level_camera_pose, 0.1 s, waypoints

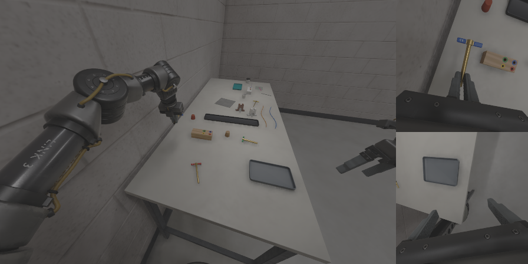R 497 354 249, -27 95 12, 96 26 8, 110. L -127 403 609, 4 96 29, 99 0 -16, 9. Base. Camera 1376, 0 62 78, 100 0 0
R624588312473595512596526508110 L468601402504596529599500484009 B500500500

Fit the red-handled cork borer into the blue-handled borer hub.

R621594314459589518591538518110 L468601402504596529599500484000
